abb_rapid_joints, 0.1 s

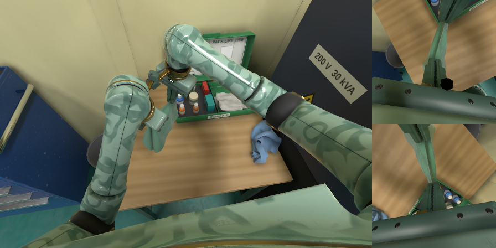R joints 56 14 -52 91 95 -126 -36, 491 -43 265, 12 17 -98, 67 71 21, 2. L joints 22 -8 -33 117 53 -145 44, 424 24 261, 42 -13 -90, -66 -72 -21, 3. Torso joints 442. Base. Head -11 56. Camera 105 -14 687, 55 -11 -83, -20 -98 0
T_ROB_R: MoveAbsJ [56.1,13.6,-51.7,91.0,95.3,-126.0,-36.0], vmax, fine, tool0;
T_ROB_R: g_MoveTo 2.1;
T_ROB_L: MoveAbsJ [21.6,-8.1,-33.1,116.5,53.2,-144.9,44.3], vmax, fine, tool0;
T_ROB_L: g_MoveTo 2.6;
Set_torso [442.2];
Set_base [0.0,0.0,0.0];
Set_head [-11.4,56.2];

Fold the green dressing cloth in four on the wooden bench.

T_ROB_R: MoveAbsJ [56.1,13.5,-51.8,90.7,95.2,-126.1,-36.2], vmax, fine, tool0;
T_ROB_R: g_MoveTo 4.5;
T_ROB_L: MoveAbsJ [21.5,-8.2,-32.9,116.5,53.1,-145.2,44.5], vmax, fine, tool0;
T_ROB_L: g_MoveTo 5.4;
Set_head [-11.3,56.2];
